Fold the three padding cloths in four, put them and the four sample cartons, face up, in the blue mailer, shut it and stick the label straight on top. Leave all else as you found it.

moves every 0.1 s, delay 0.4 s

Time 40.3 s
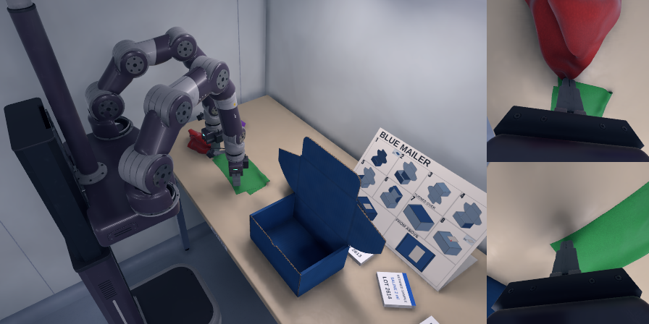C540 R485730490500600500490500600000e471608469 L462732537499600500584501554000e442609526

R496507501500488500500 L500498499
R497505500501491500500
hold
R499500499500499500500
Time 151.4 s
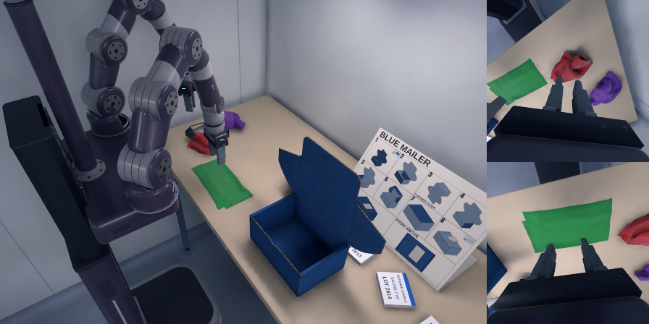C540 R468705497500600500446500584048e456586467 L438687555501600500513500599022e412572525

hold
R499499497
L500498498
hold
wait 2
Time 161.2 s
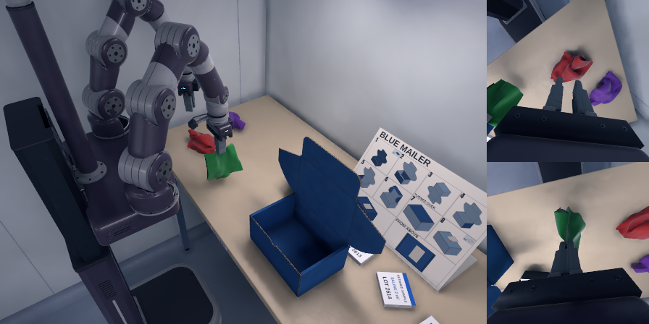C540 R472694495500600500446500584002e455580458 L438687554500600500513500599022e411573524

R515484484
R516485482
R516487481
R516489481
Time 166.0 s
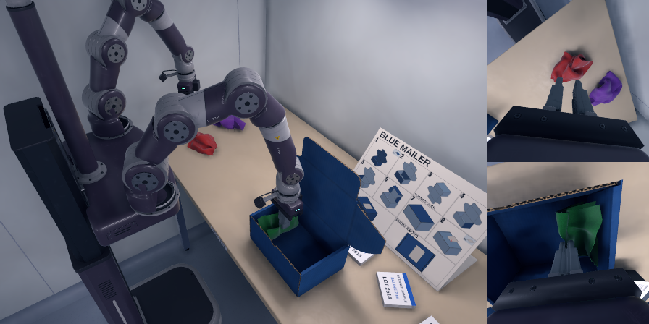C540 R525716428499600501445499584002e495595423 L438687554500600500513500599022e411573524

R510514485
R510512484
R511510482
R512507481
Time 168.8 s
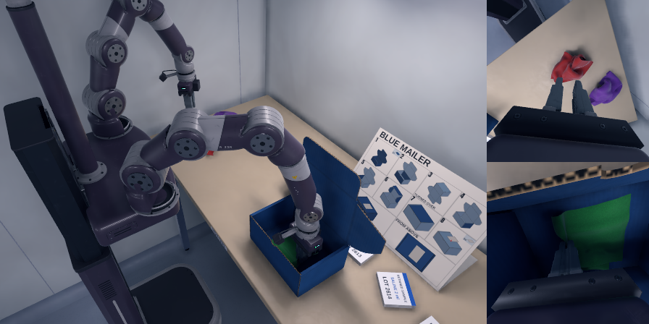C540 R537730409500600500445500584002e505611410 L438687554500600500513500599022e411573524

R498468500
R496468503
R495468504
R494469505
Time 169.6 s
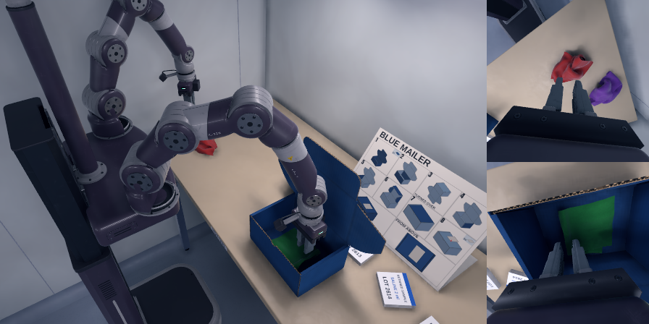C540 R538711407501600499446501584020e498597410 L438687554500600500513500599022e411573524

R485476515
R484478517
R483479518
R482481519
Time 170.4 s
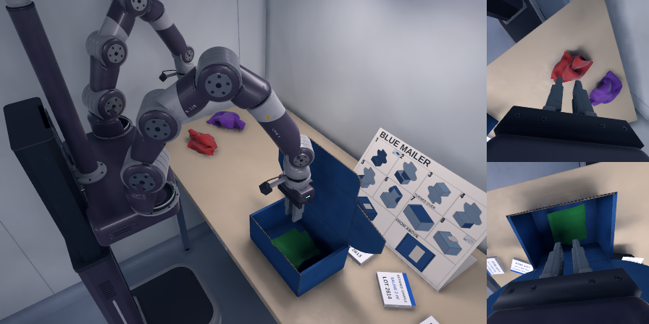C540 R529690417501600499446501584020e482579416 L438687554500600500513500599022e411573524

R479490523
R479491523
R480492523
R480494523
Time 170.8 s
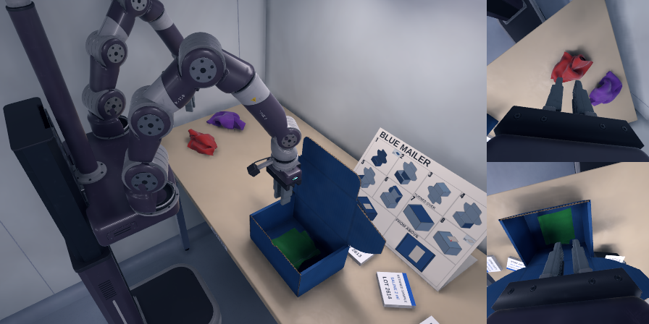C540 R520682428501600499446501584020e474573420 L438687554500600500513500599022e411573524

R483496519
R488497513
R494498507
hold
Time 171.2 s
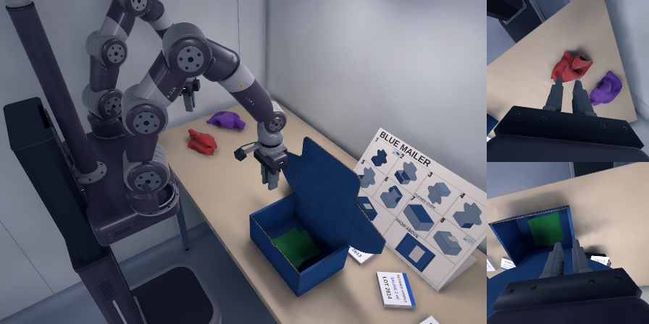C540 R512678437501600499446502584020e466570424 L438687554500600500513500599022e411573524

hold
hold
hold
hold
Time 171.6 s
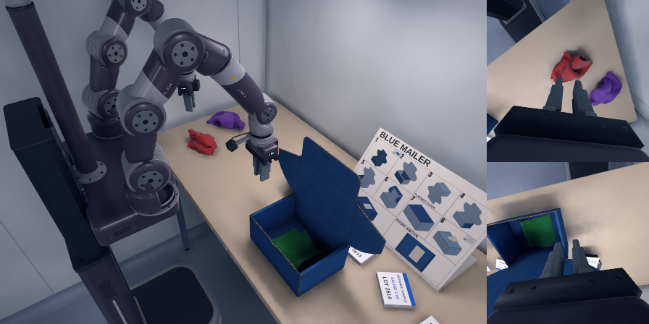C540 R507677444501600499446501584020e463569426 L438687554500600500513500599022e411573524

R499500499
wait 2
R499499499
hold
R499499500500500500510 L500500499500500500530
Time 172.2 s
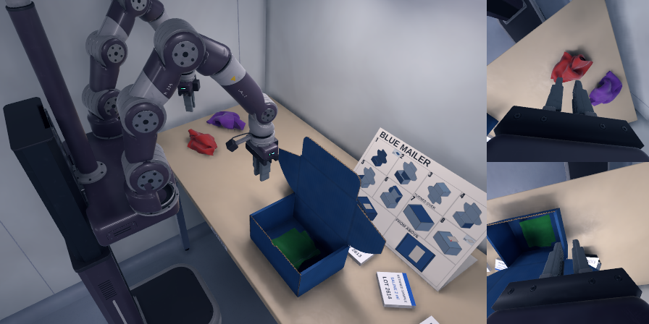C540 R507677444501600499446501584020e463569426 L438687554500600500513500599022e411573524

R496499506502501497500 L503505498500502500500
R493500513504502494500 L507510496500505500500
R489500521506503491500 L512517494500507500500
R486501527508504488500 L516523492500509500500
R488501527509504486500 L517526491500511500500
R490501524509503487500e485498503 L517526490500511499500
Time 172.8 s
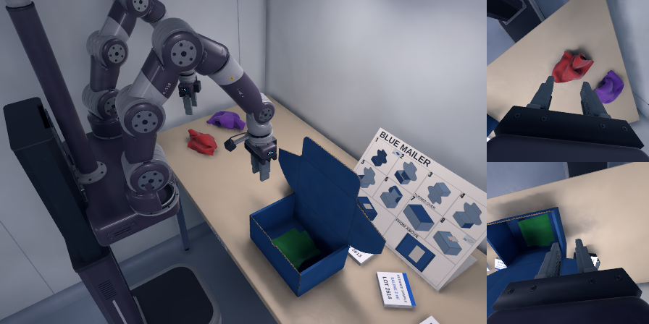C540 R506677446504600501447501585030e462569426 L439689554500600500515500599052e412574524

R490501521508501490500e490499503 L517526488500509499500
R490502519507498492500 L518526487500508499500
R491503518506496493500 L517526487500509499500
R493504515505495494500 L516525487501508499500
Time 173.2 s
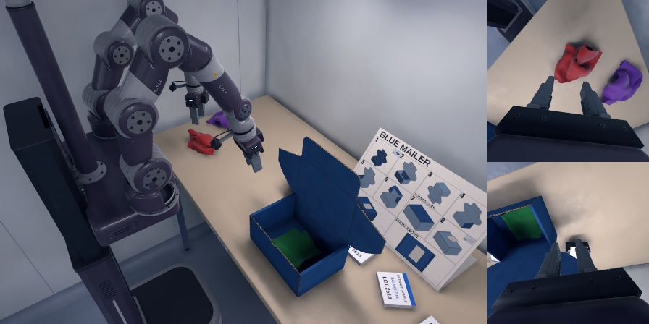C540 R501678458523597511452502588030e455567427 L446699550499600500529500596052e420580527

R494503511504496494500e491512495 L511523491501506499500e512511499
R495502508504497495500e495507499 L506521495500505499500e514517505
R496502509503497496500e499503502 L504520497500504500500e512516506
R497502508503497496500e500502504 L502520498500503500500e510517505
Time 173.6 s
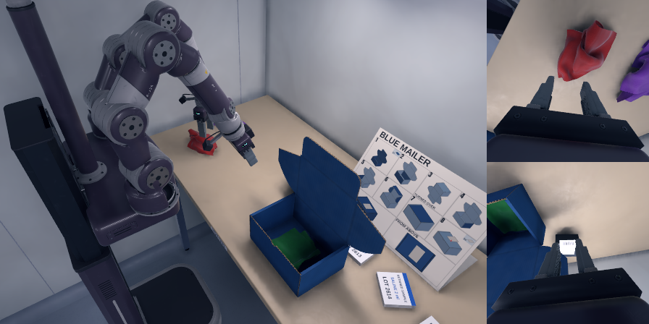C540 R498679467534592520449500586030e449570427 L454711545499600500542501591052e430589528

R496503507503496496500e500501504 L500520499e508518506
R496501507504496495500e500502503 L499520499
R496500507504496495500e500501503 L499520499
R496500506504496496500e500503502 L499519499e505510503
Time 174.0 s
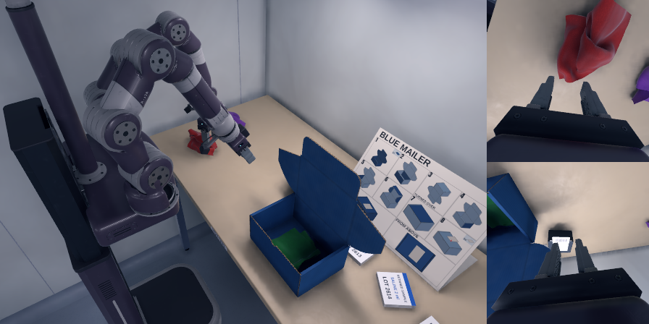C540 R497680471540588526445500584030e446573426 L457721543499600500548500588052e437598529

R497500504e500503500 L499513499
R498500502501499499500e500501501 L499505499
R499499500
hold
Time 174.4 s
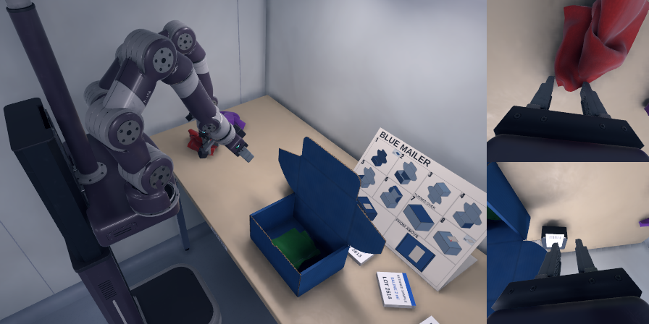C540 R495681474545583533440501580030e447574428 L457730543499600500549501587052e441606531

hold
hold
hold
L500499500
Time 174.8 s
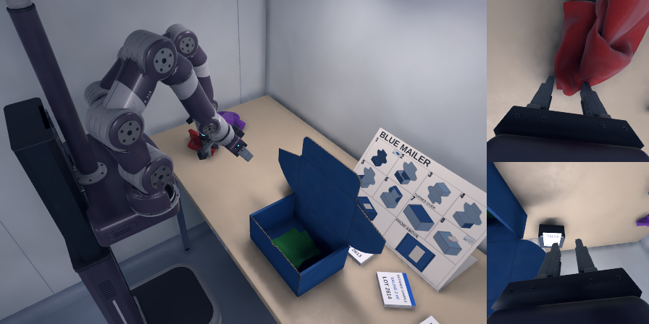C540 R495682475545582535439500579030e447575428 L457733543499600500549500587052e442609532

hold
L499499500
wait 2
L500500500500500500493
hold
L499499499500500500493
hold
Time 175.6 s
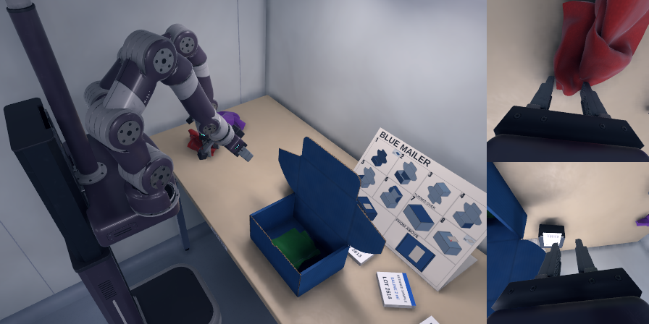C540 R495682475545582535439500579030e447575428 L457733543500600500549500587052e442609532

L499499499500500499493
hold
L500499500500500500493
hold
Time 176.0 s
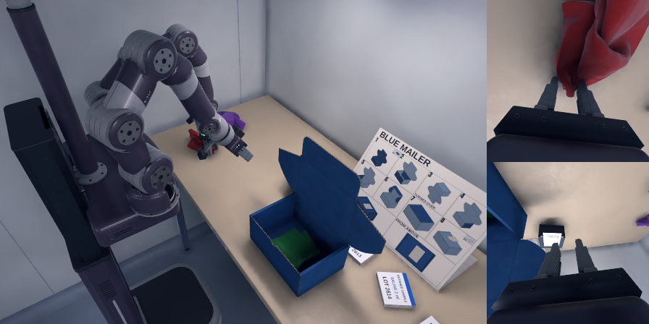C540 R495682475545582535439500579030e447575428 L457733543499600500549500587038e442609532

L499499499500500500493
L499499499
L499499500500500500493
hold
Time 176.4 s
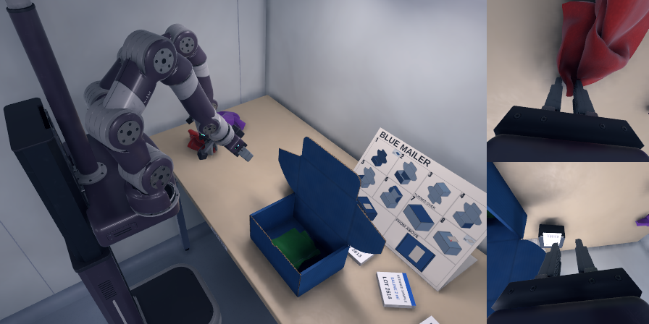C540 R495682475545582535439500579030e447575428 L457733543500600500549500587024e442609532

L500500499500500500496
hold
L499499499
hold
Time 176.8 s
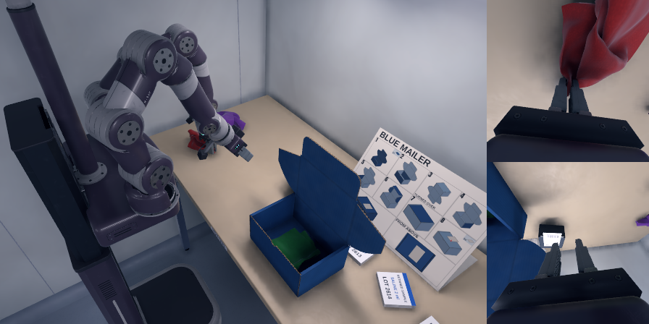C540 R495682475545582535439500579030e447575428 L457733543500600500549500587011e442609533

L499499500501500500497
hold
L500500499500500500497
hold
hold
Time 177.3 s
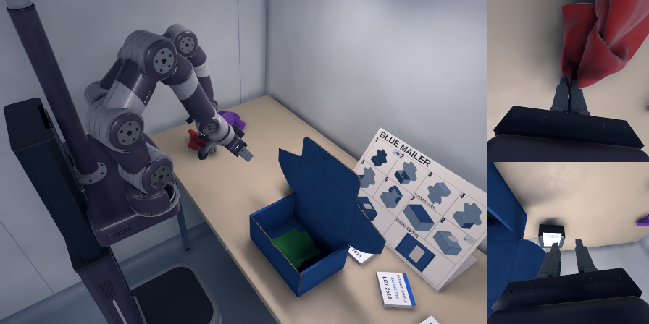C540 R495682475545582535439500579030e447575428 L457733543500600499549501587008e442609532

L499499499500500500504
hold
hold
hold
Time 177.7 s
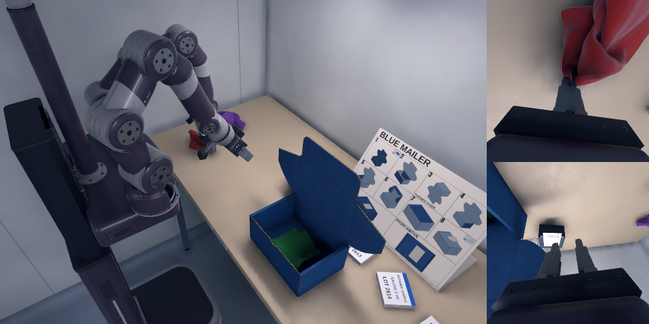C540 R495682475545582535439500579030e447575428 L457733543500600500549500587002e442609532

hold
L498493500500501500500
L497485501500502500500
L495476502500503500500
L494471502500504500500
L494469502500504500500
L495468502500504500500
L496468502500504500500
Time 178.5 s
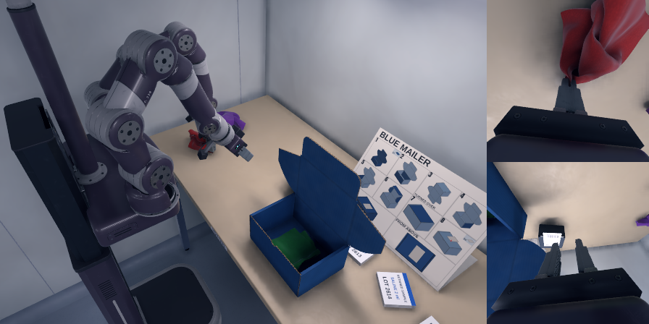C540 R495682475545582535439500579030e447575428 L457730543500600500550500587002e441606532

L497468501500504500500
L497468501500504500500
L497468501500504500500
L498468502501505499500
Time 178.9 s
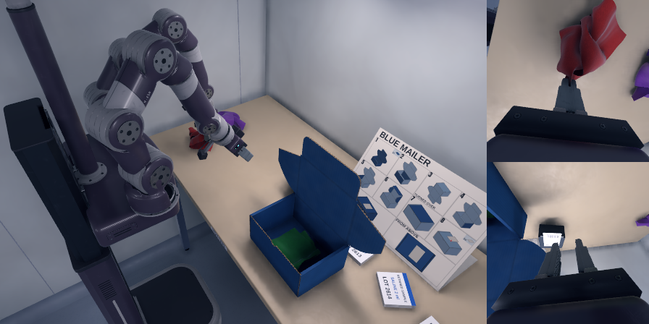C540 R495682475545582535439500579030e447575428 L454717544500600500555499583002e434594529

L499468502502506498500
L501468502503507497500
L500468501503507497500
L500468501502507497500
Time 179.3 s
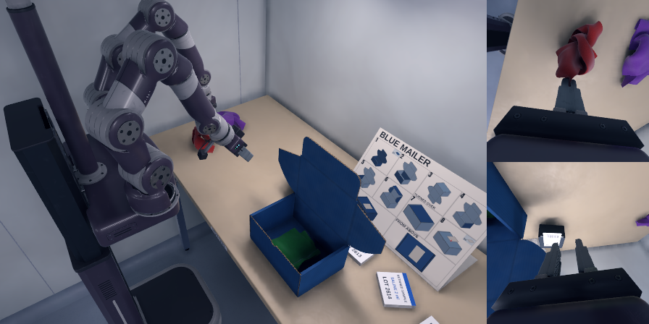C540 R495682475545582535439500579030e447575428 L453702545501600501560499580002e427584525

L501468502503507497500
L501468502503507497500
L500468501503507497500
L501468501503507496500
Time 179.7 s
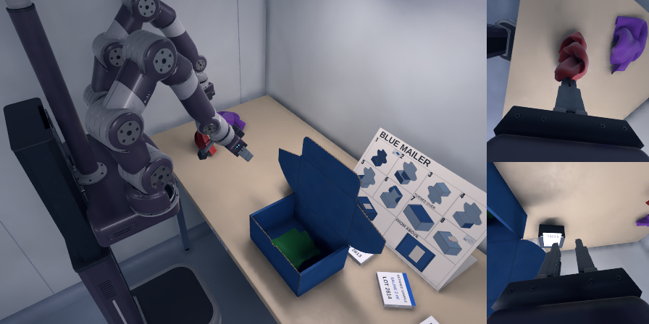C540 R495682475545582535439500579030e447575428 L453688546506600505568493573002e418575519

L502468501503506496500
L502468501505505495500
L503468502506505493500
L504467502506504492500
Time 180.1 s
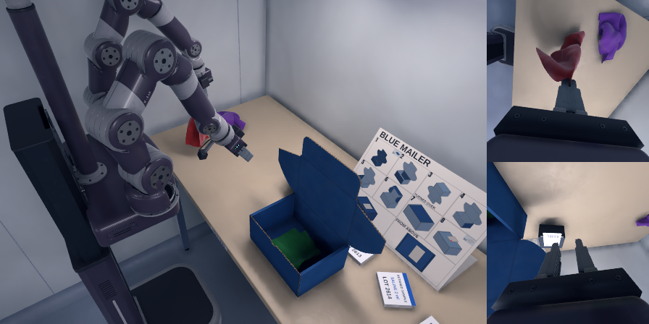C540 R495682475545582535439500579030e447575428 L454676547511599508574487566002e409568512

L504468502506504492500
L503474502506503494500
L502482502504502496500
L501491501502502498500
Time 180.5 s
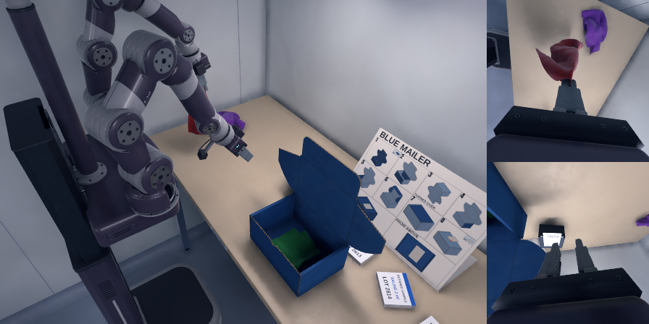C540 R495682475545582535439500579030e447575428 L455660548521597514578475557002e399563505

L501497500
hold
hold
L499499499
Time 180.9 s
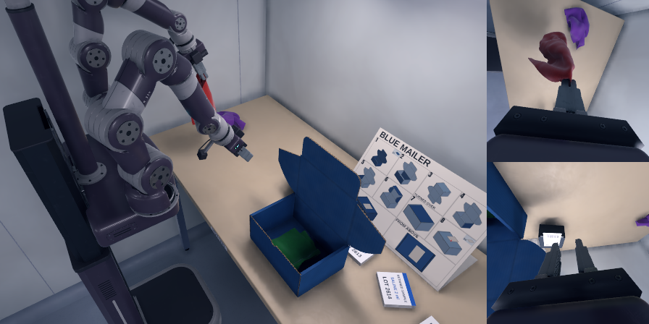C540 R495682475545582535439500579030e447575428 L456649549530593520578464551002e392561499

hold
hold
hold
R498503498499499501500
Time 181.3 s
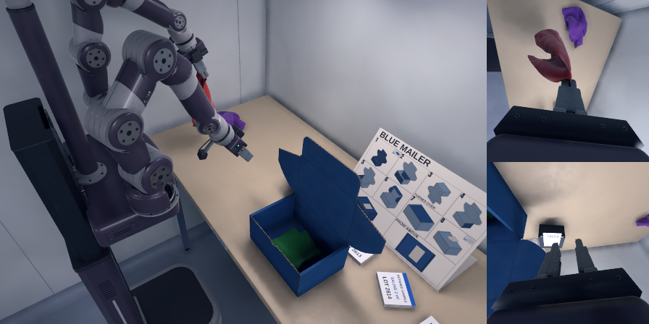C540 R495682475545582535439500579030e447575428 L456648549532593520578462550002e391561499

R494509495496497504500
R488516492493495506500
R482522490490492509500e508505509 Le500499500
R475526488488489513500e511507512
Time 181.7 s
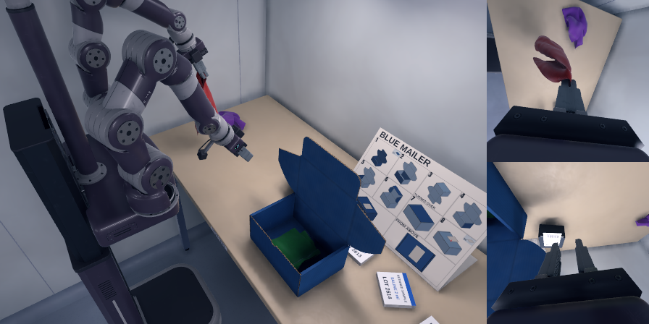C540 R495682475545582535439500579030e447575428 L456648549532593520578462550002e391561499

R467529487488486517500e514509514
R460529489490483520500e516512516
R454526492494481523500e518514517
R449521498500479525500e520516517
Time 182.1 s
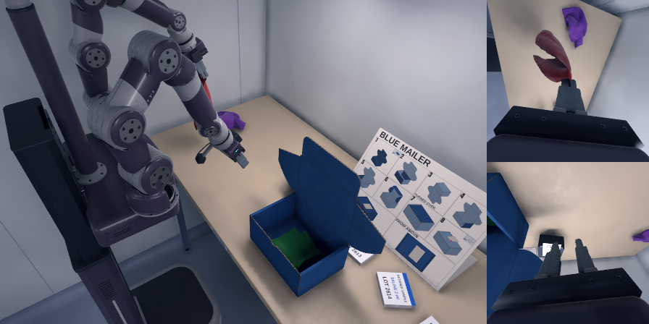C540 R490689472535589529433502574030e449576431 L456648549532593520578462550002e391561499

R446515505506479527500e521519517
R448507514514480527500e521522516 Le500500500
R454500522522481525500e523524516
R462493530529485521500e523526516
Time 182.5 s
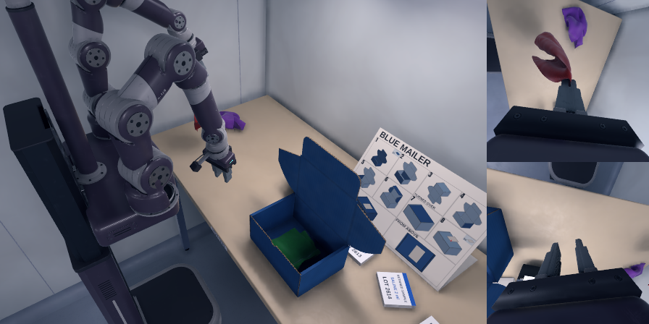C540 R473702468500598520417489555030e456581438 L456648549532593520578462550002e391561499

R473488535534490515500e522527513
R486485538538495509500e520529510 Le500500500
R499484538540500503500e520530509
R511485536539505497500e518530507 Le500499500
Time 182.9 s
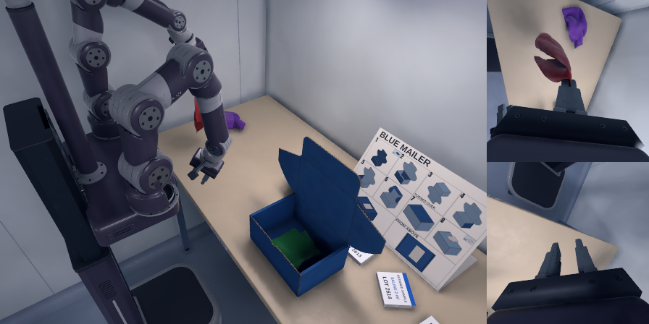C540 R451706475457585531416450521030e465590445 L456648549532593520578462550002e391561499

R520487531536509491500e517530506
R526489524533512486500e514528504 Le500498500
R530491518529514484500e512526503
R529493512523515483500e509524502 Le500500500
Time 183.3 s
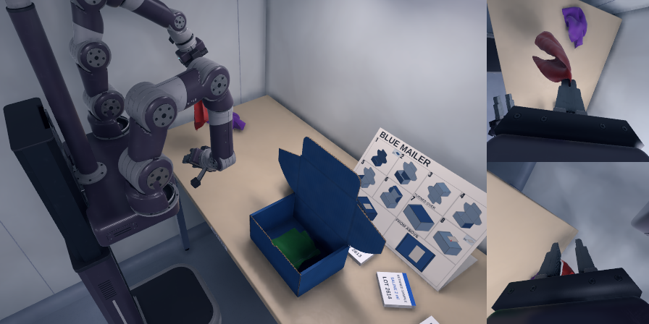C540 R444701492443553563423439481030e474602451 L456648549532593520578462550002e391561499

R527495507518514483500e507520503
R523496503514512485500
R518497501510510488500
R511498499506507492500
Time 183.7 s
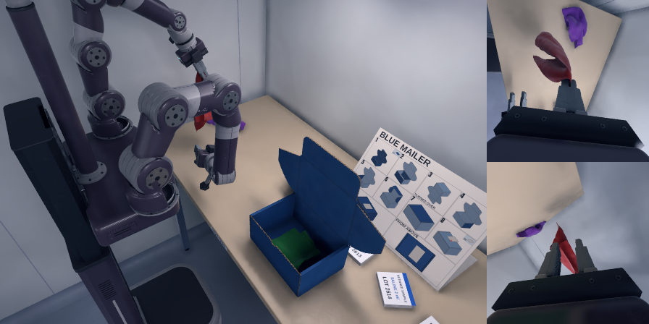C540 R453696502459527587412465469030e480614453 L456648549532593520578463550002e392561499

R505499499503504496500
R501499499
hold
hold
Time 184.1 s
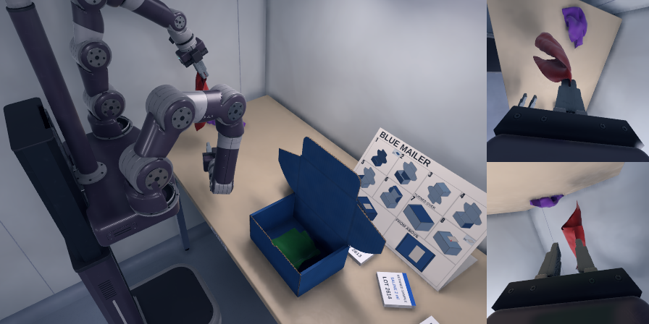C540 R466694505483511598402496483030e482621453 L456648549532593520578463550002e392561499

L499499499500498499500
L499499499500495499500
L499499499500493500500
L500499500501491500500
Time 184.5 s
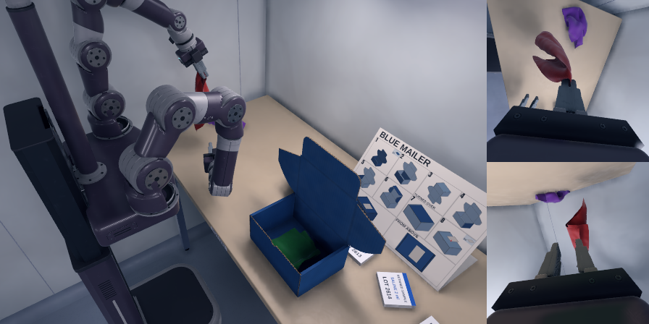C540 R467694505486509599401500486030e482622453 L456648549532593520578463550002e392561499

L500499500501490500500
L499499499500491500500
L499499499500491500500
L499499499500490500500
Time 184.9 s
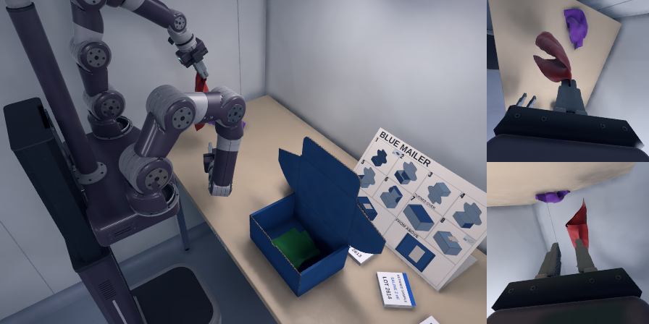C540 R467694505486509599401500486030e482622453 L456648549531593522575462555002e392561499

L499499499500490500500
L499499499500491500500
L499499499500491500500
L499499499500490500500
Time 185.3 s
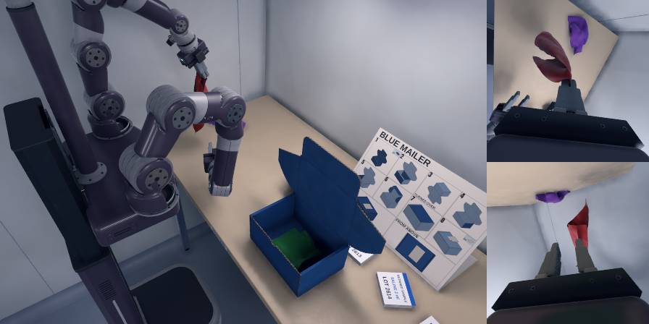C540 R467694505486509599401500486030e482622453 L457648549527593527566462565002e392561499

L499499500500490500500
L499499500500491500500
L500499499500491500500
L499499498501490500500
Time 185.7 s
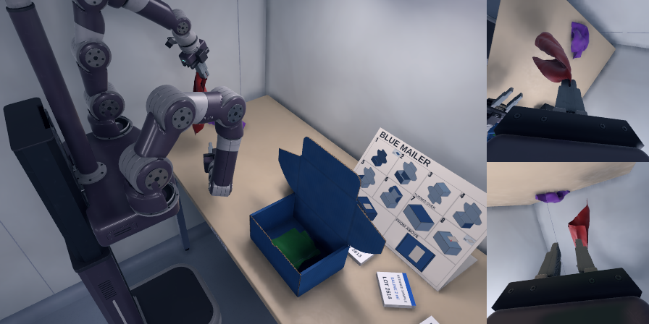C540 R467694505486509599401500486030e482622453 L457648549523593530555462575002e393561499

L499499499501490500500
L499499499500491500500
L499499499500491500500
L499499499500490500500
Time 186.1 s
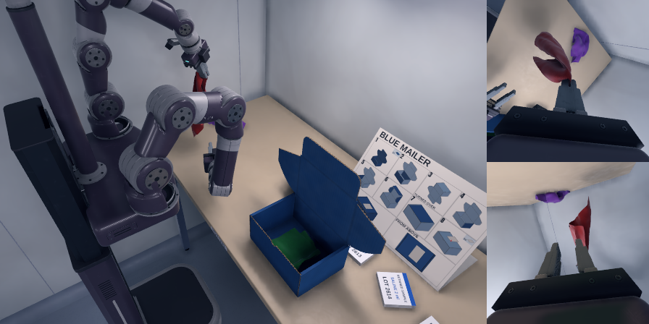C540 R467694505486509599401500486030e482622453 L457648549518593533543463582002e395561499

L499500499500490500500
L499499499500491500500
L499499499500491500500
L499499499500490500500
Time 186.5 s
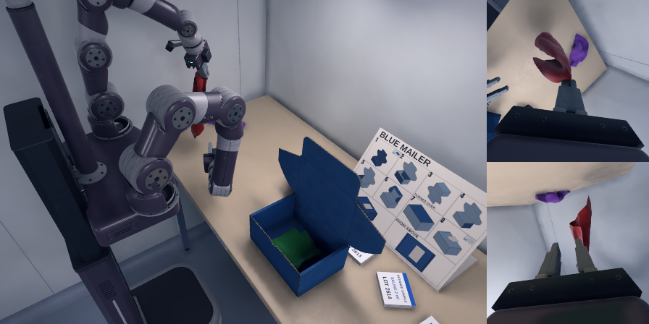C540 R467694505486509599401500486030e482622453 L457648549513593536531462587002e396561499

L499499499500490500500
L499499499500490500500
L499500498500491500500
L499499498500491500500
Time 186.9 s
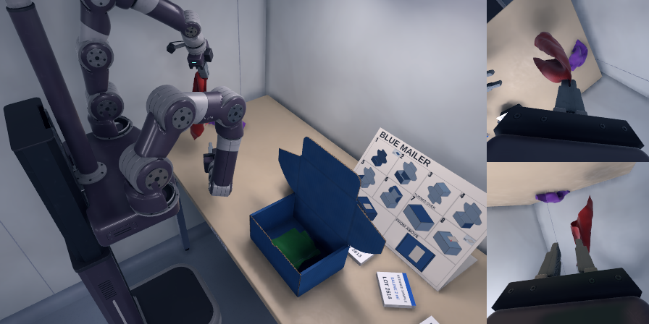C540 R467694505486509599401500486030e482622453 L457648549508593537517462591002e398562500

L499499499500492500500
L499499499500495500500
L499499499500497500500
hold
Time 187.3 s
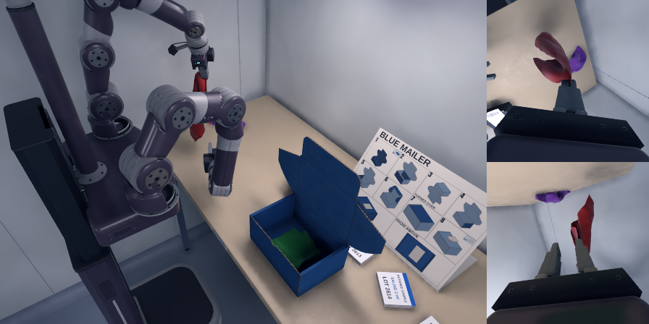C540 R467694505486509599401500486030e482622453 L456648549502593537504463593002e401563501

hold
hold
hold
hold
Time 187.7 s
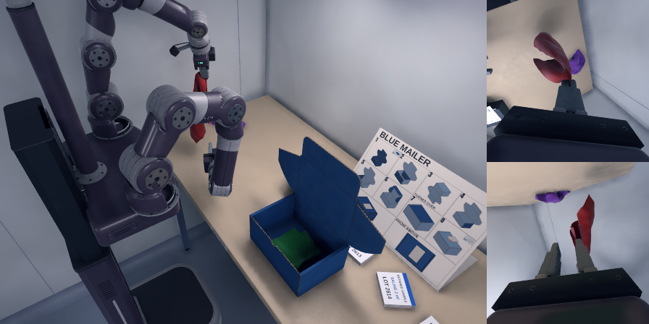C540 R467694505486509599401500486030e482622453 L456648549499593537495463593002e402563501

hold
hold
hold
R494499503501502500492
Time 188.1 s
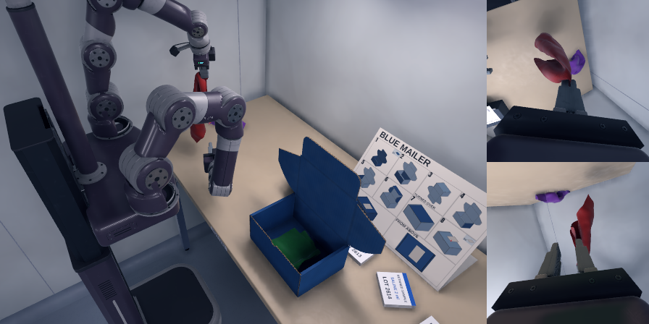C540 R467694505486509599401500486030e482622453 L456648549498593537495463593002e402563501

R489498507501504500500
R484497513502507500500
R481497518503509500500
R481497520504510500500
R483497521504511500500
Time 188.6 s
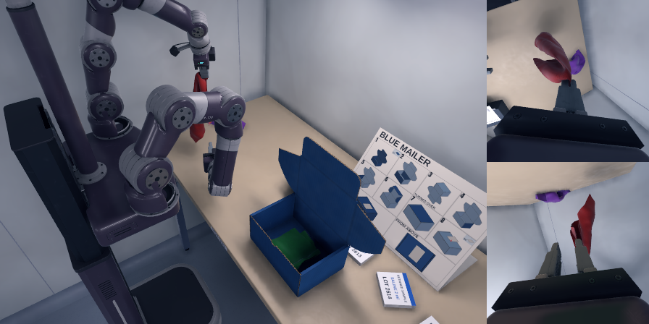C540 R466694506488508599401500488022e481622454 L457648549498593537495463593002e402563501

R486498523504509500500
R490498525503506500500
R496499526
R502499526
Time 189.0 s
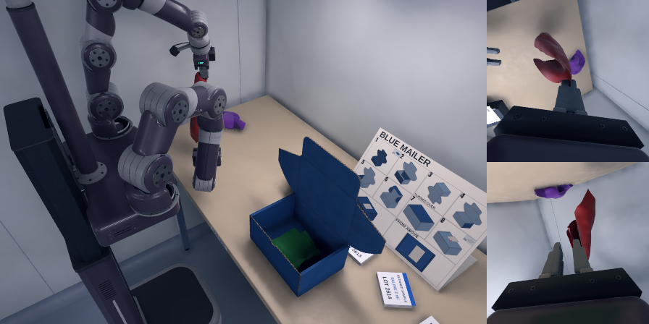C540 R459693513500504600400500500022e466624466 L456648549498593537495463593002e402563501

R505499522
R504499515
R502499507
hold
